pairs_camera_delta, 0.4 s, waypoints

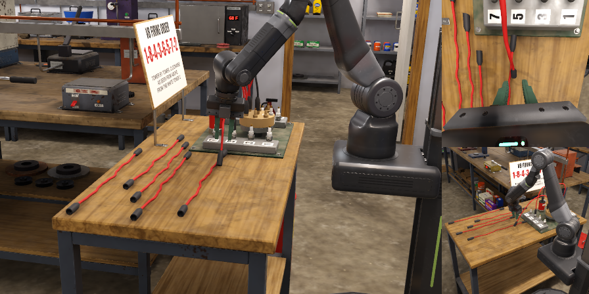R 8 -36 1689, -7 88 47, 99 10 -4, 28. Base. Camera 576, 2 -95 -30

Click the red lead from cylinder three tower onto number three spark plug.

position x=-8 y=+29 z=+8 rotation rx=+0.7 ry=+2.7 rz=+1.9 | base forward=+0 left=+0 turn_left=+0.0
